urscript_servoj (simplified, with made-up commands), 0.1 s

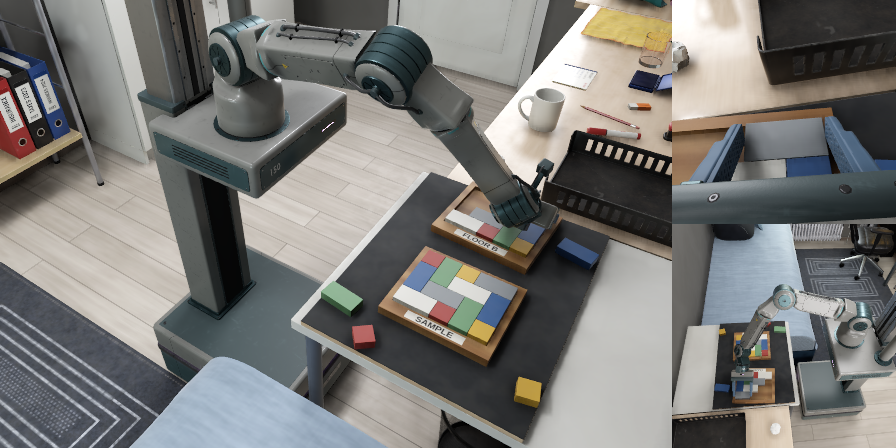R joints 12 71 27 82 -131 -39 -130, 649 226 53, 6 80 -60, 100 -8 0, 74. Torso joints 558. Base. Camera 797 -792 852, -41 62 -67, 84 55 0
servoj([0.2141, 1.2428, 0.4633, 1.4270, -2.2943, -0.6758, -2.2727])
rq_move(84)
set_torso([0.558])
set_base([0.000, 0.000, 0.0000])

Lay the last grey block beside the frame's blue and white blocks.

servoj([0.2166, 1.2420, 0.4633, 1.4294, -2.2946, -0.6760, -2.2744])
rq_move(61)
set_base([0.000, 0.000, -0.0003])
